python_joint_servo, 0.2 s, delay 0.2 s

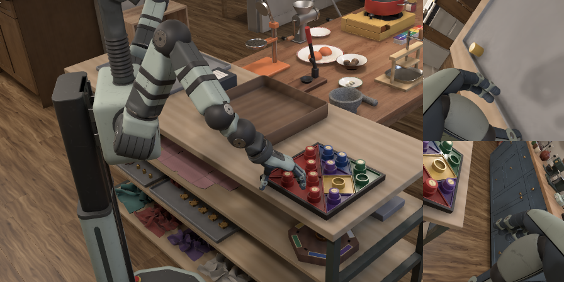R joints 157 -4 -48 125 -42 -5 -22, 433 -358 204, 0 0 -100, 100 0 0, 81, tips 13 -10 103, 18 89 104, 3 90 105, -11 90 102. L joints 150 45 -79 105 4 0 45, 52 697 59, 0 -2 -100, 55 -84 1, 49, tips 13 -8 105, 20 -70 105, 5 -70 105, -8 -34 55. Torso joints 737. Base. Camera 200 -1438 1039, 5 85 -53, 99 -11 -9
right.servo_j([2.738, -0.063, -0.844, 2.189, -0.736, -0.087, -0.391])
right.gripper.move(0.081)
right.move_thumb(0.013, -0.010, 0.103)
right.move_index(0.018, 0.089, 0.104)
right.move_middle(0.003, 0.090, 0.105)
right.move_ring(-0.011, 0.090, 0.102)
left.servo_j([2.620, 0.792, -1.380, 1.831, 0.069, 0.001, 0.794])
left.gripper.move(0.049)
left.move_thumb(0.013, -0.008, 0.105)
left.move_index(0.020, -0.070, 0.105)
left.move_middle(0.005, -0.070, 0.105)
left.move_ring(-0.008, -0.034, 0.055)
torso.move(0.737)
base.move(0.000, 0.000, 0.000)

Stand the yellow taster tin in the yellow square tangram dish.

right.servo_j([2.752, -0.077, -0.846, 2.208, -0.737, -0.086, -0.394])
left.servo_j([2.623, 0.805, -1.389, 1.817, 0.060, -0.002, 0.788])
left.move_index(0.020, -0.071, 0.105)
left.move_ring(-0.008, -0.033, 0.055)
base.move(-0.015, 0.024, 0.000)
